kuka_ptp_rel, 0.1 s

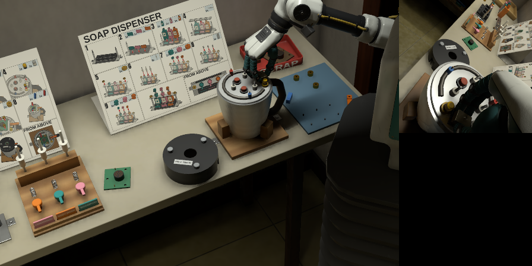R joints 2 42 119 62 -79 -24, 413 -294 989, 0 0 -100, 69 72 0, 13, tips 15 32 124, 24 60 125, 7 60 125, -10 43 56, -22 41 51. Torso joints 452. Base. Camera -34 1037 2150, 32 -64 -70, -93 -37 -7

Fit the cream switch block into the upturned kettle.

PTP_REL {A1 -1.21, A2 1.23, A3 0.80, A4 0.30, A5 2.35, A6 0.20}
GRIP(0.4)
